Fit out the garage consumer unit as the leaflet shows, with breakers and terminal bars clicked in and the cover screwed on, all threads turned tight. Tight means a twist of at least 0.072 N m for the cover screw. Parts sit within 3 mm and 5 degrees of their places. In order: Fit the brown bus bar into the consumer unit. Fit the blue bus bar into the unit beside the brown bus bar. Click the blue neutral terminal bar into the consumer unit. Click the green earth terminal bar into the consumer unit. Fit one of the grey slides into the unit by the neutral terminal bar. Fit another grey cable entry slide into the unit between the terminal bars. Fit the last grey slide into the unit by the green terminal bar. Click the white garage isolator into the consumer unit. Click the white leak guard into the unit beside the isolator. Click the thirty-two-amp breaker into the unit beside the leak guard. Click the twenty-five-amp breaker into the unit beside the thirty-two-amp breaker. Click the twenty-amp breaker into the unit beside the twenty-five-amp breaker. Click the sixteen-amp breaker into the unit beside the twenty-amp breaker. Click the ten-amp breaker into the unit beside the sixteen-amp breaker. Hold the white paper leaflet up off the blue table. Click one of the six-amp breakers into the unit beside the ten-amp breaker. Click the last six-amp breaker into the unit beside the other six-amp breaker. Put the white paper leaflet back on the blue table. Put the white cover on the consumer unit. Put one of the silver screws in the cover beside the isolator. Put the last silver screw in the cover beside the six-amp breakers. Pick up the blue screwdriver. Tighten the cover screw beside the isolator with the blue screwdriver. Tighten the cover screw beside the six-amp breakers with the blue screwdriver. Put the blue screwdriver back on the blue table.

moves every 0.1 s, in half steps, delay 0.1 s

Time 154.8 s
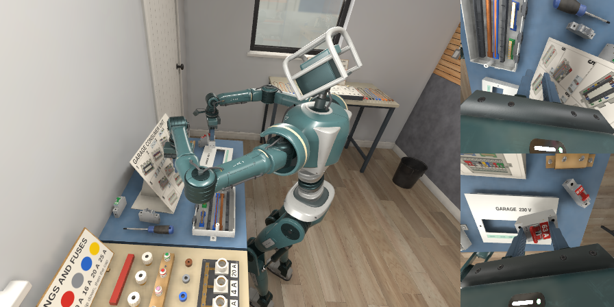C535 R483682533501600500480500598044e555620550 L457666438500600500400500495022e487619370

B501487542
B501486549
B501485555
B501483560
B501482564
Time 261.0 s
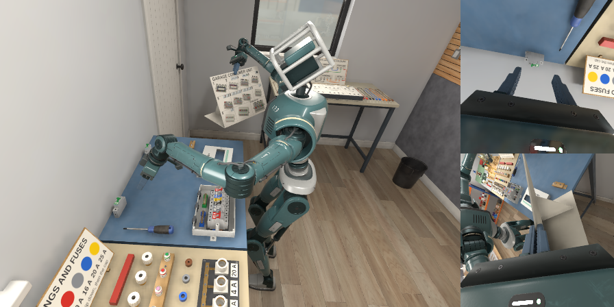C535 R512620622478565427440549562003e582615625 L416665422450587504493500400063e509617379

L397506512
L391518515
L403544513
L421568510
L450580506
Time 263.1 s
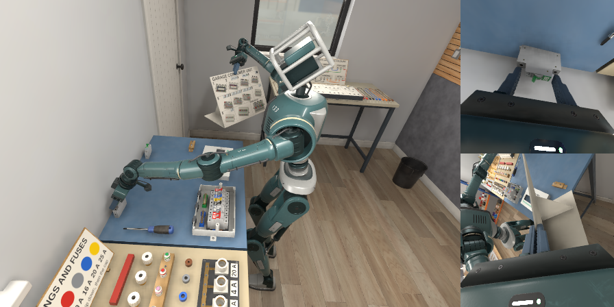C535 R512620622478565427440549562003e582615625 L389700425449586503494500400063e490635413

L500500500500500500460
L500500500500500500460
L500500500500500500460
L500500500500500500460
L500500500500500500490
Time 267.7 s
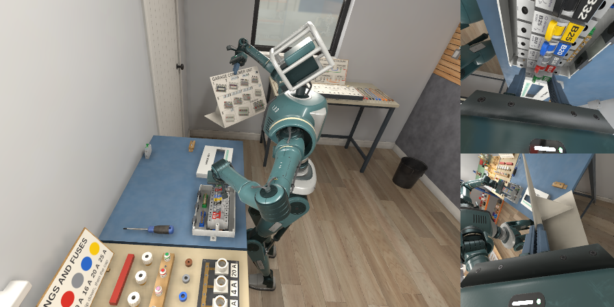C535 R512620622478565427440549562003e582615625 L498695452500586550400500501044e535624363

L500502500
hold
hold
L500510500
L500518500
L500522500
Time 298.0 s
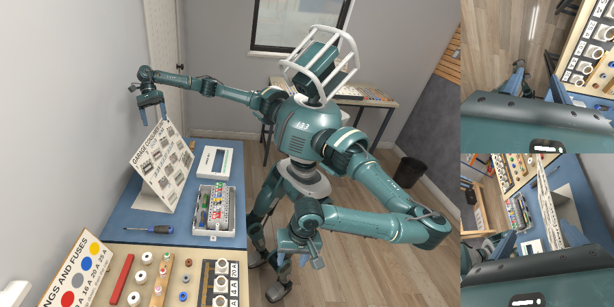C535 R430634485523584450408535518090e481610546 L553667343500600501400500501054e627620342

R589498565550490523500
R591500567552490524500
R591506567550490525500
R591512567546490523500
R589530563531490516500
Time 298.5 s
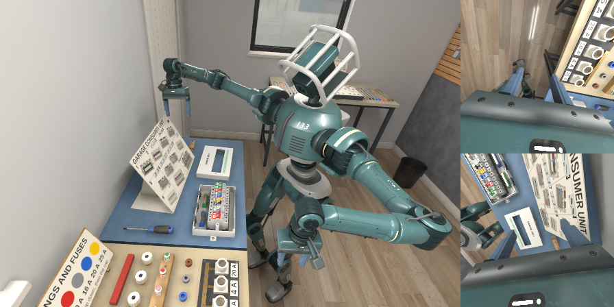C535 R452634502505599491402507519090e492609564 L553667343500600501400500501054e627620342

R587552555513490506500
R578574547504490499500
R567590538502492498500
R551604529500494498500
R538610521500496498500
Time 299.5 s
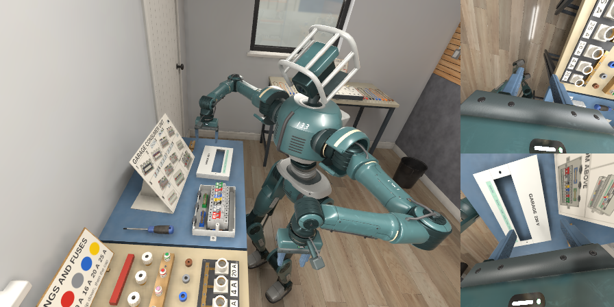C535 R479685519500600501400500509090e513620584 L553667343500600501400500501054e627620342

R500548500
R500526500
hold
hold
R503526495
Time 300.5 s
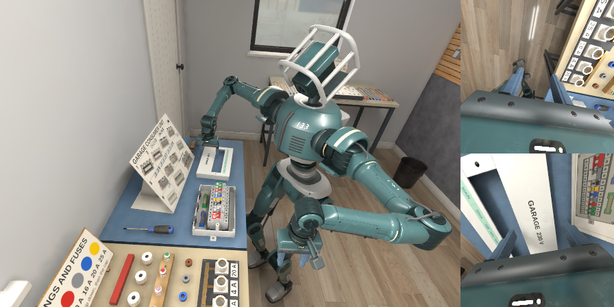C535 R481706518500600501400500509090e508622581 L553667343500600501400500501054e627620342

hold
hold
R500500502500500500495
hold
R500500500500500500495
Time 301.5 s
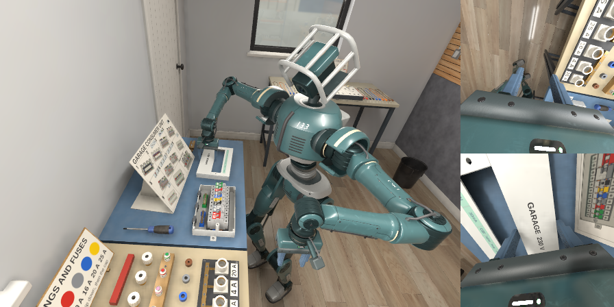C535 R481708517500600500400500509073e508623581 L553667343500600501400500501054e627620342

hold
R500500500500500500495
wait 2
R500484500 L494490515500508500516
R502466498 L489480534500518500500
R501444494 L482480557500530500500
R502424490 L475486577500540500500
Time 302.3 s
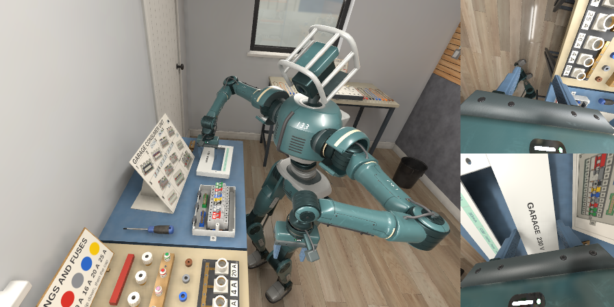C535 R481698517500600500400500509073e510621582 L549663353500600500402500518070e624619342

R500410474 L471490589500548500500
R501404453500498498500 L468494596500552500500
R503414429 L468498598500552500500
R502430411500498500500 L468500598502552500500
R503452398500496500500e417494424 L468498598502552500500e416494505
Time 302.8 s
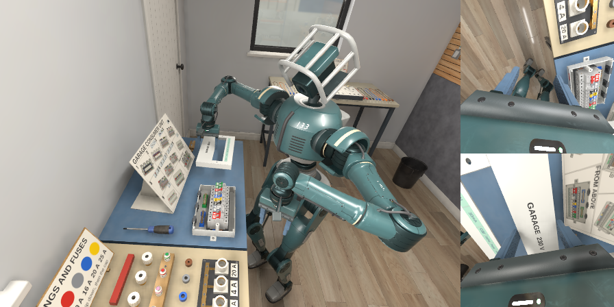C535 R481676499500600500400500508073e500621574 L540662379500600500422500562070e605620340

R504470392e417490409 L467498598502552502500e411490512
R503486386500498500500e424494398 L467500598500552502500e408494518
R505494386500496500500e435498391 L468504596500552500500e403496527
R505498386e445498389 L468510596502552500500e406502533
R504500384498498500500 L470518596502550500500
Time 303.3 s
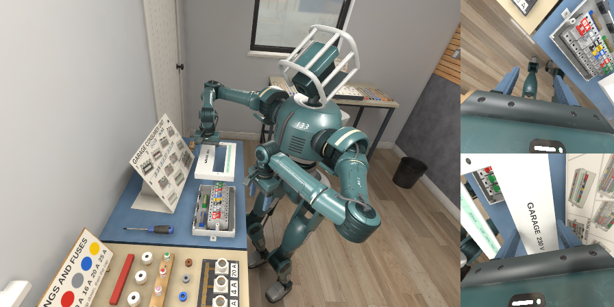C535 R482673471500600501400500505073e480619545 L532663404500600500457500591070e579618346

R504504382498498500500 L472534593500548500500
R504508384498496498500 L471550587500546502500
R503518386 L475570575502540502500
R502528394498498500500 L482582555502530502500
R503542413 L489584536502520500500
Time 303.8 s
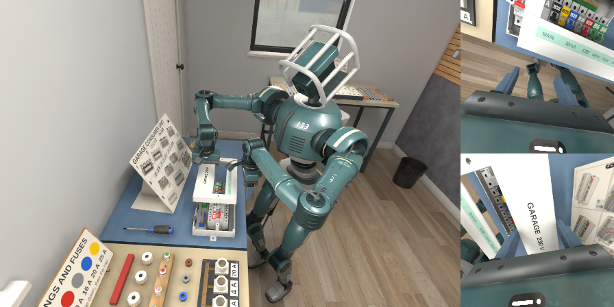C535 R484677439500600501400500503073e475622514 L525679426500600500496500600070e559627359

R502550437498498500500 L493576519500510500500
R501546465 L497558509500504502500
R498538486 L499538504
R497520496 L500518500
R500506500 L500506500
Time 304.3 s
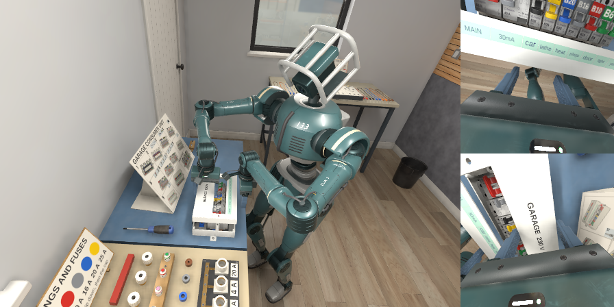C535 R484688430500600500400500502073e477627505 L524693429500600500501500600070e558634362

hold
hold
R498510500 L492506499
R496522501 L482514501
R498526500 L480516501
R500520500500500498500 L482512501
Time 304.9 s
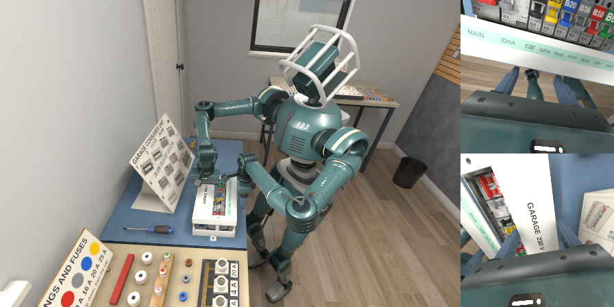C535 R484691430500600500400500502073e477629505 L521695429500600500501500600070e557635363

R502512500 L486508500
R504502499 L490502502
R506498499 L492500501
R510498500 L490498500
hold
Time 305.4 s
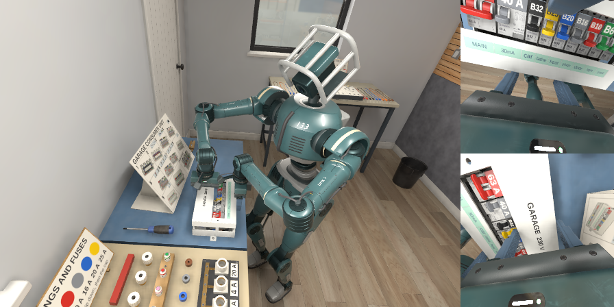C535 R484693430499600500400499503073e477630505 L518696429501600500501500600070e556636364

R512500498
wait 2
R516500498 L490498500
R518500499500498498510 L488498500
R518500499499498496506
hold
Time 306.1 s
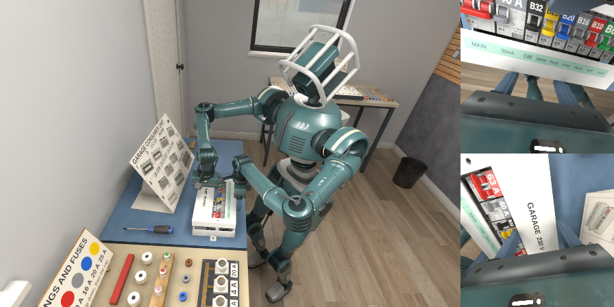C535 R485693430498600500400498502084e477630505 L518697429501600500501500600070e556636364

R512500498
R514500498501500494500
R514498498500498488500
R516494498499498478500
R514492498499498470500
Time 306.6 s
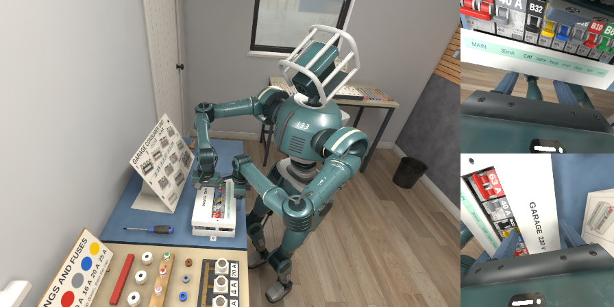C535 R484693430505600500400505503081e477630505 L518697429501600500501500600070e556636364

R514490498499498468500
R514492498497498470500
R514492498498498476500
R514496500500498484500
hold
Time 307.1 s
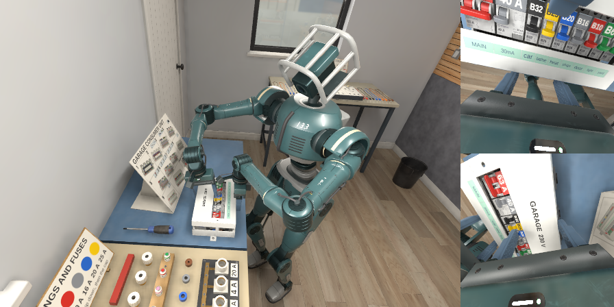C535 R484691430524597499403524503081e477632505 L518697429501600500501500600070e556636364

hold
R516506498 L490500498
R516512498 L490506498
R516514498 L490510498
R514516498 L488510498
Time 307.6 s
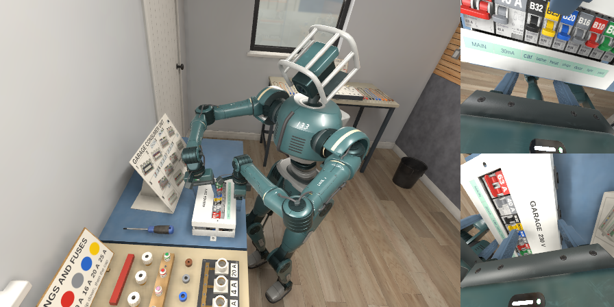C535 R484692430524597499403524503081e477633505 L519698429501600500501500600070e556637364

R514516498 L488510498
R514514498 L488510500
R516512498 L488508500
R516512498 L488508500
hold
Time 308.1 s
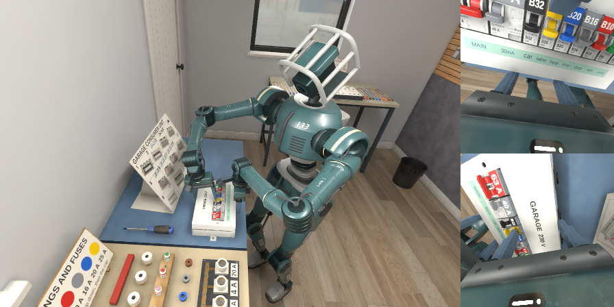C535 R484696430524597499403524503081e478635505 L518701429501600500501500600070e556638365

hold
hold
R502500500499500496500 L502498500500500502500
R490496500500500498500 L512496500500500500500
R488484502500500500500 L512484500
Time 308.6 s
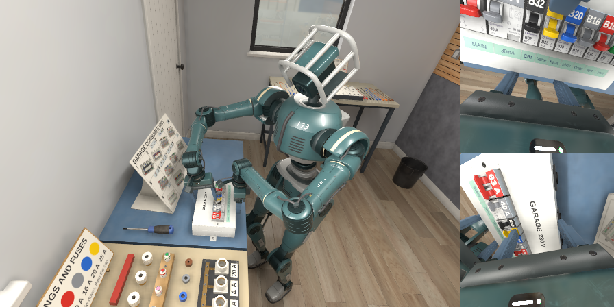C535 R483696430525597499403525503079e478634505 L520701429501600501501499600070e557638364

R493470505500500500495 L506468497
R493456519500506502500 L503444495
R487448536501512504495 L505424491500498500500
R478456566501522508495e491470570 L509408480500492500500
R471468589502530510500e495468600 L515398463500486500500
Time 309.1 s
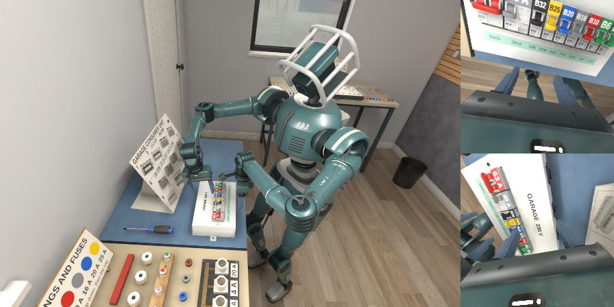C535 R480685438521598497403521512069e476628514 L521684426501600501498499600070e558630361

R469482602503532510495e504480607 L522404444500480500500
R467490604504534512500e512486603 L529418425500474500500
R467498602506534511495 L535442410500468500500
R467500602505534509500 L537462401500464498500
R467502604506534511495 L539478395500462498500e604482454
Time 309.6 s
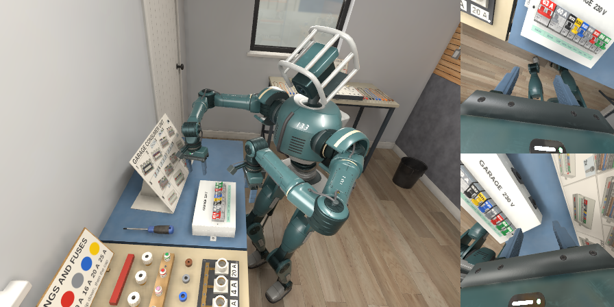C535 R471682464510599496409511540059e480624543 L529665408500600502476498597070e577620347

R469504602508532511500 L540492391500460500500
R472506591507528507495 L540500391498460500500
R475510577505524505500 L540504391498460500500
R482512553505516505495 L538502391500460500500
R489512534505510503500 L540502389500460500500
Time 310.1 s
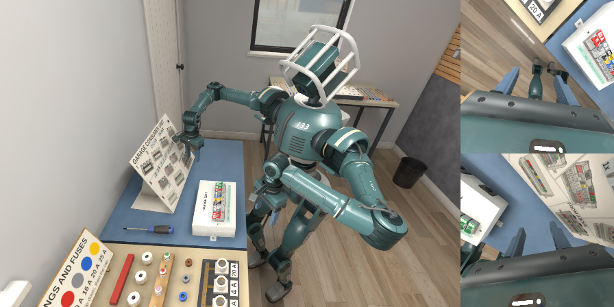C535 R463684488502600499423502563045e488623560 L540663378499600501441498581070e608620340

R496508515502506502495 L540504389498460500500
L538506393498462500500
R500500500500500500495 L534506406500466500500
L526508421500472500500
R498500500500500500495 L518512445498480498500
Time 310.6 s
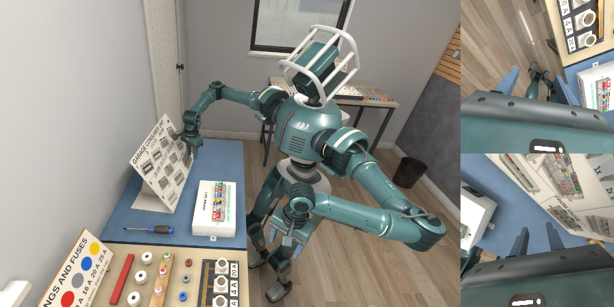C535 R463685491500600500425500566034e489623561 L551665350498600501417498555070e627620342

L511514466498488498500
R500500500500500500495 L506508485
hold
L500500500
hold
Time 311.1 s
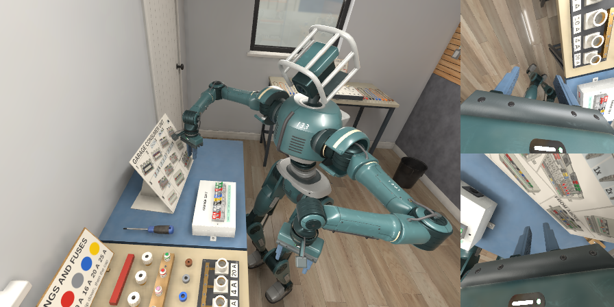C535 R463685491500600500425500566025e489623561 L553667343499600500413499549070e628620343

B500500499
B503504492
B508511478
B513519463
B517525451
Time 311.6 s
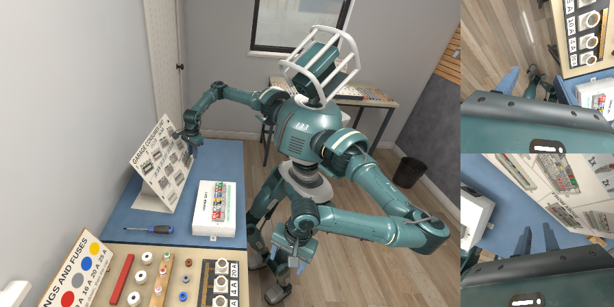C535 R464685495500600500430500572025e494623562 L542667340499600500417499556070e619620335

B520528444
B522530440
B522530440
B520527445
B517522454
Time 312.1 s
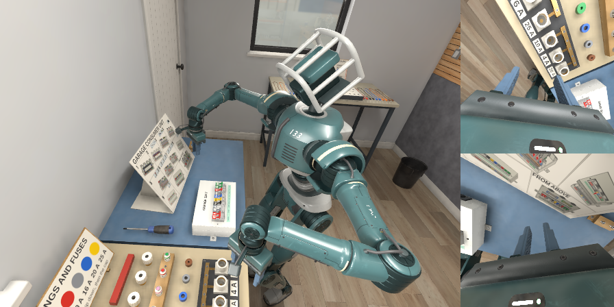C535 R468685502500600500446500584025e512623562 L513667335499600501430499571070e585620313

B512516466
B506509481
hold
L502498502500498502500
hold
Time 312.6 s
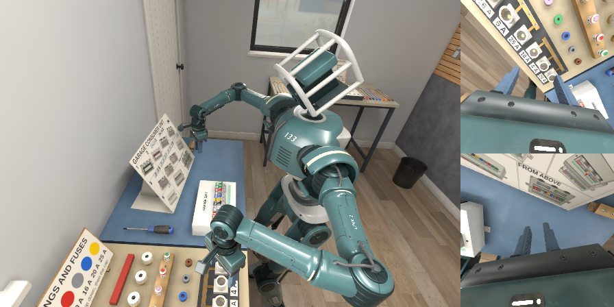C535 R469685505500600500452500588025e518623562 L503667335499600501435498576070e574620308

L500500500500500500500
hold
hold
hold
R496488515
R489476532
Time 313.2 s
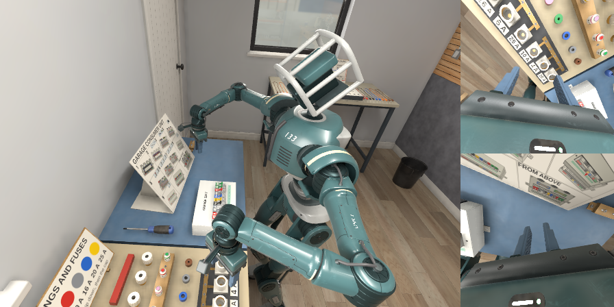C535 R469684506500600500452500588025e519623562 L503667335499600501434498576070e574620308

R480476556
R473484577
R470492592
R467498598
R467506600
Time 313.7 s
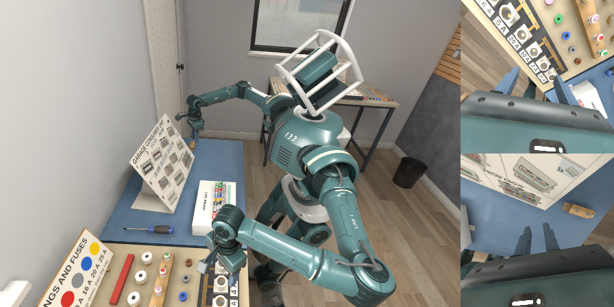C535 R460681530501600500452500588025e525622566 L503667335498600501435498576070e574620308

R467518598
R469538590
R471558577
R480568554
R488568528
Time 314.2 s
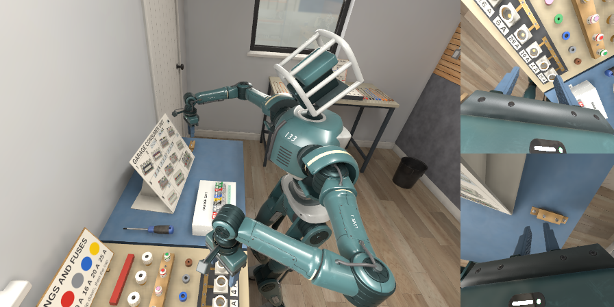C535 R454692550501600500452500588025e525624566 L503667335499600501435498576070e574620308

R496556511
R498538502
R500518500
R500504500
R500500500
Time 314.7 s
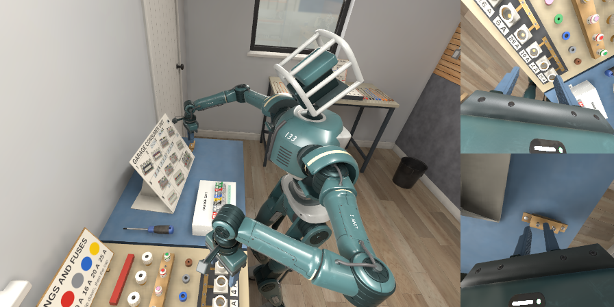C535 R453701552500600501452500588025e524627565 L503667335499600501435498576070e574620308

hold
R500502500
R500512500e498498498
R500522500e493496497
R500526500e495504497
R500526502e495508497
R500518502
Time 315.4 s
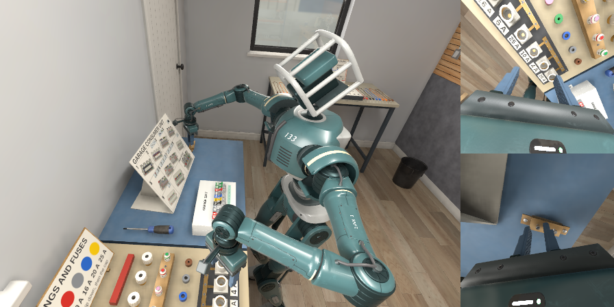C535 R453706552500600500452500588025e523627565 L503667335499600501435498576070e574620308

R500510500
hold
hold
R500500500500500500475
hold
